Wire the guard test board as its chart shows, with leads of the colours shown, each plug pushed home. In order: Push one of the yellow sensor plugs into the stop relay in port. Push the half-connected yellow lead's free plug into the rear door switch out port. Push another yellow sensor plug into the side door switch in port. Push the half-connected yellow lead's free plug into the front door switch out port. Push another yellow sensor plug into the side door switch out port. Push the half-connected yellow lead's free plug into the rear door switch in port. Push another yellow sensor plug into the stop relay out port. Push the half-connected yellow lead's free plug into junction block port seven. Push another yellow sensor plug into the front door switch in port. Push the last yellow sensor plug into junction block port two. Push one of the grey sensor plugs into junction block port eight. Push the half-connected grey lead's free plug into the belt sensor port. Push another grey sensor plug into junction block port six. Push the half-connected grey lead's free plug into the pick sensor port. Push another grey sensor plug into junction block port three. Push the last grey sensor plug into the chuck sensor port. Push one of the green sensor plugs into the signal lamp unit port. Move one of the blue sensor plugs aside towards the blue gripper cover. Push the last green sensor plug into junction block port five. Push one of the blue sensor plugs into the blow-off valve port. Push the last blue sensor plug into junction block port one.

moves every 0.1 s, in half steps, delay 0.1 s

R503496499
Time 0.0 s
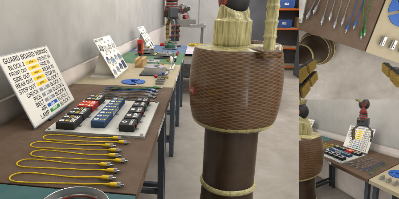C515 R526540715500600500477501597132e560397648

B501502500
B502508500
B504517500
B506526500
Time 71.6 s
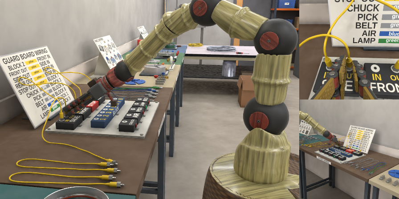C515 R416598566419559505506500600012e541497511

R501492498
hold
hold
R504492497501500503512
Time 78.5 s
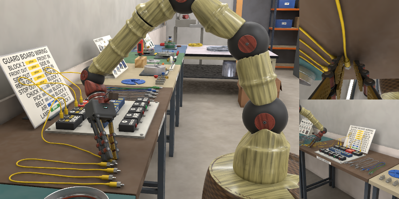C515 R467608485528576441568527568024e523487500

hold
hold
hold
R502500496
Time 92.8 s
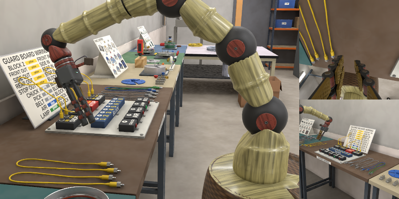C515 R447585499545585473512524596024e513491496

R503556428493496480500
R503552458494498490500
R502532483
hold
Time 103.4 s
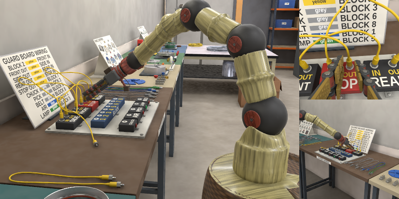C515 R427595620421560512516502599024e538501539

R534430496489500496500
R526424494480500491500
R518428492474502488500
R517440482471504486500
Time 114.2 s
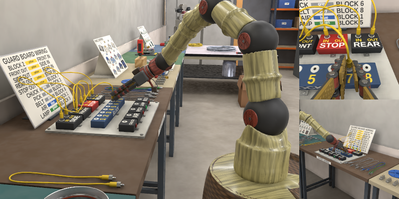C515 R457597623420559511514499599012e552496539

R504518497
R504510497
R502502496
R502498496
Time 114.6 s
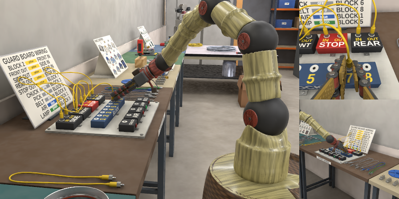C515 R457597623420559511513499599012e552496539

R502494496
R502492496500500500500
hold
hold
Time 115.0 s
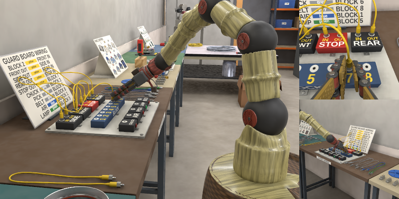C515 R457597623421560511514499599012e552496539

R503492499500500500511
hold
hold
hold
hold
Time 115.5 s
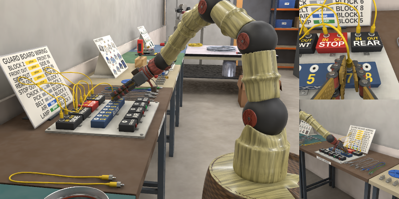C515 R457597623421561511514499599012e552495538

R504496497
hold
hold
R503496499
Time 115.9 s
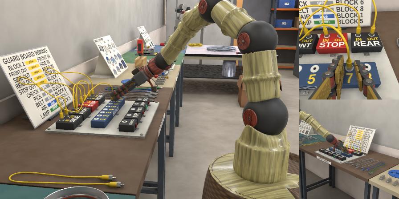C515 R457597623421560511514499599023e552495538

R511488497
R521476495
R531464494
R536452492
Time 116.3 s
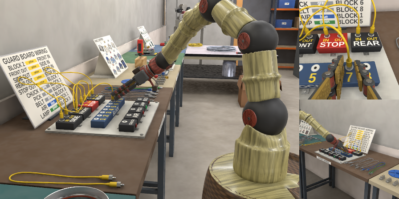C515 R459595623421560511514499599023e553494537

R538430493497498494500
R533408491494496485500
R522404473494496478500
R512416449491496475500
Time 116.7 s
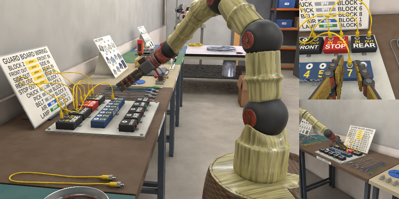C515 R466582622423564510513501599023e558487532

R502446417490496472500
R496474395489496471500
R491496383490494469500
R490504385490494469500
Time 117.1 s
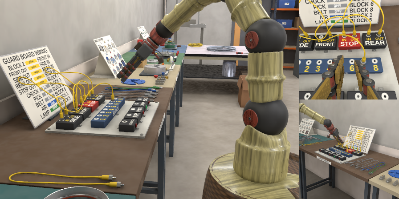C515 R466571607436577504511504599023e559478520

R491508383490494469500
R491508383490496469500
R490508381490496469500
R489508382489494471500
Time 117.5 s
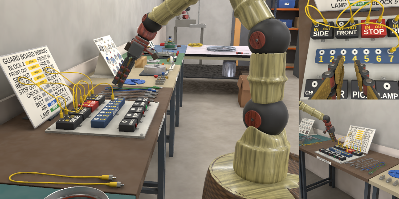C515 R464572584454589497509508599023e558473510

R489508382489494471500
R489510382490496469500
R489510382490496469500
R489510382489494471500
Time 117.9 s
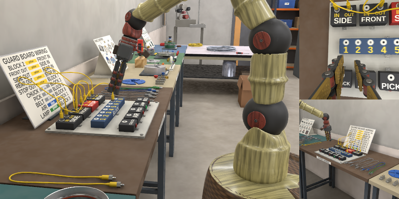C515 R462574561473596490509513599023e555472503

R489510382489494471500
R489510382490496469500
R488510381490496469500
R489512382490496469500
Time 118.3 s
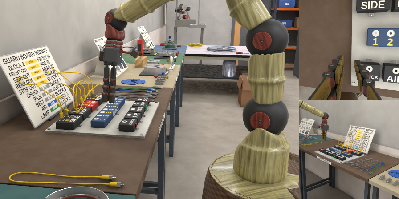C515 R459577537494598483509517598023e549472499

R489512382489496471500
R489512382489496471500
R489512382489496471500
R489512382490496469500
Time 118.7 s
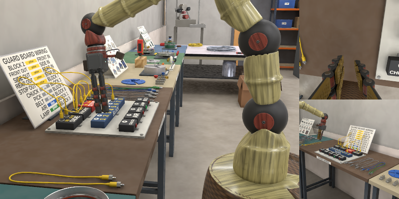C515 R456580514515596477510521597023e539475496

R491512383490496469500
R489514382490496469500
R489516382489496471500
R491520383490496472500
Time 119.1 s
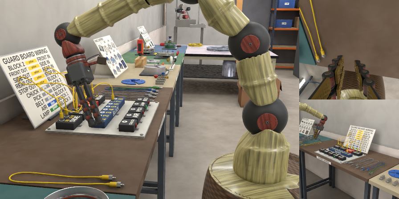C515 R454582491536589473513524596023e525481491

R492534390490496472500
R493550405491496475500
R494558433494498483500
R498550462496500491500
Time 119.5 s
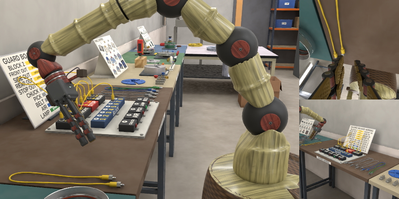C515 R452589469554579470514527595023e511491484

R502528483
hold
hold
hold
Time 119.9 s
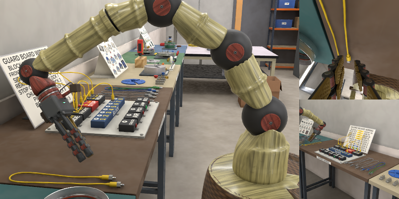C515 R451597464557576469515527595023e506496483

hold
hold
R502498501
R501498503
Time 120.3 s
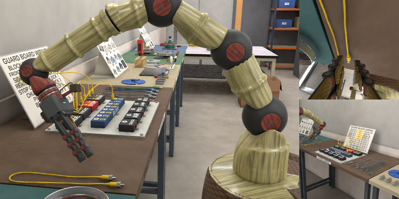C515 R451597464557576469516528595023e506496483

hold
R502498501
hold
hold
R514500496
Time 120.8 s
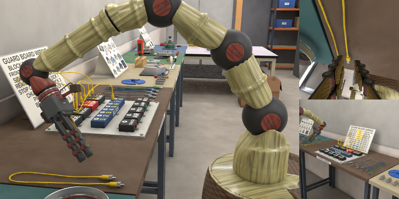C515 R451597464557576468516528595023e506496483

R525504491500498500500
R542508486
R550512484501496498500
R551520482
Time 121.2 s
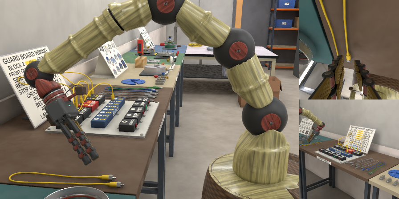C515 R456599462557576469515528595023e508494482

R545526481498496499500
R528526486
R513524489
R502520492
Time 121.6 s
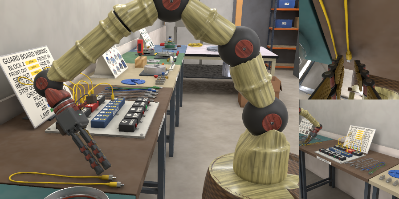C515 R464604459558576470513528595023e511492480

R501518494
R502514496
R503510499
R503504499
